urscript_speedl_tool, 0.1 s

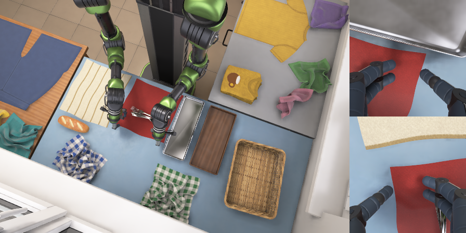R -292 1229 273, 0 100 0, 35 0 94, 46, tips 0 -32 146, 12 31 147, -12 31 147. L -68 1229 185, 0 100 0, -21 0 -98, 38, tips 0 28 146, 12 -27 147, -12 -27 147. Base. Camera 1268, 1 97 23, 100 -1 0

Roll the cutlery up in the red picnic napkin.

speedl(in_tool([0.001, 0.001, 0.018, 0.00, 0.00, 0.00]), a=5) # right
rq_move(173) # right
set_thumb([0.000, 0.009, 0.004]) # right
set_index([0.000, 0.000, 0.000]) # right
set_middle([0.000, 0.000, 0.000]) # right
speedl(in_tool([0.001, -0.001, 0.022, 0.00, 0.00, 0.00]), a=5) # left
rq_move(179) # left
set_thumb([0.000, 0.000, 0.000]) # left
set_index([0.000, 0.000, 0.000]) # left
set_middle([0.000, 0.000, 0.000]) # left
set_base([0.000, 0.000, 0.00])
